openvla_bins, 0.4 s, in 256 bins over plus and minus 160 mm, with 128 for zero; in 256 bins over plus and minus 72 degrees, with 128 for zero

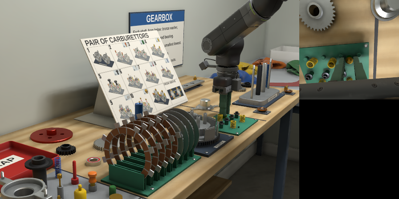R 248 39 1313, -1 97 25, 55 -20 81, 19. Base. Camera 394, 1 -97 -26

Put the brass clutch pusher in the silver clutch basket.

128 128 128 128 128 128 1 128 128 128
